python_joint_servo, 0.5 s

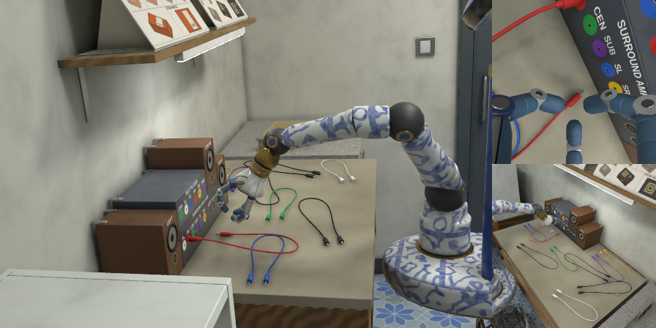R joints -74 39 -70 93 51 43 38, 616 245 77, 56 14 -82, 58 -77 27, 24, tips 0 -20 133, 17 10 133, -18 10 132. Torso joints 380. Base. Camera 29 1586 687, 35 -89 -30, -94 -34 -8
arm.servo_j([-1.287, 0.679, -1.230, 1.618, 0.896, 0.743, 0.671])
arm.gripper.move(0.024)
arm.move_thumb(0.000, -0.020, 0.133)
arm.move_index(0.017, 0.010, 0.133)
arm.move_middle(-0.018, 0.010, 0.132)
torso.move(0.380)
base.move(0.000, 0.000, 0.000)

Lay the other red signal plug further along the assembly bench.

arm.servo_j([-1.228, 0.655, -1.179, 1.709, 0.948, 0.696, 0.494])
arm.gripper.move(0.025)
arm.move_index(0.017, 0.010, 0.132)
arm.move_middle(-0.018, 0.011, 0.133)
